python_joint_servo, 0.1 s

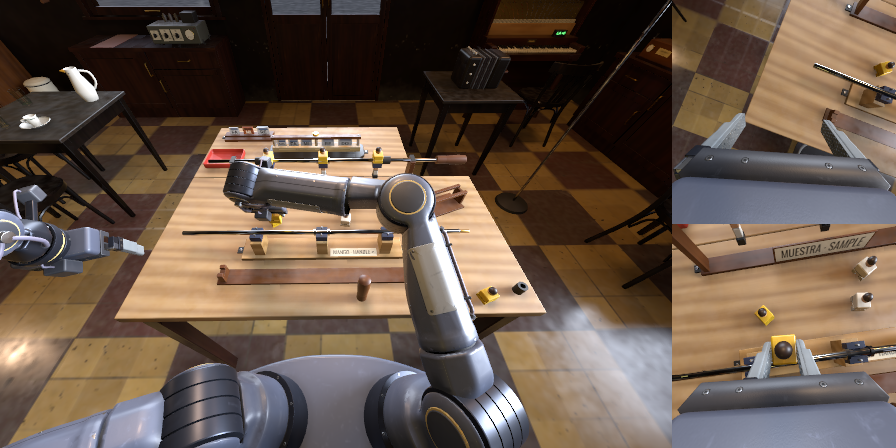R joints -23 71 56 66 91 -85 82, 527 178 158, 47 -3 -88, -5 -100 1, 33. L joints 115 53 130 108 109 -89 23, 326 488 236, 40 12 -91, 29 -96 0, 110. Torso joints 486. Base. Head 0 50. Camera 49 2 675, 64 0 -77, 0 -100 0
right.servo_j([-0.402, 1.237, 0.969, 1.151, 1.594, -1.478, 1.436])
right.gripper.move(0.033)
left.servo_j([2.003, 0.922, 2.268, 1.886, 1.901, -1.547, 0.406])
left.gripper.move(0.110)
torso.move(0.486)
base.move(0.000, 0.000, 0.000)
head.move(-0.002, 0.872)

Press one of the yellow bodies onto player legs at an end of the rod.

right.servo_j([-0.508, 1.289, 0.967, 1.052, 1.598, -1.487, 1.410])
right.gripper.move(0.023)
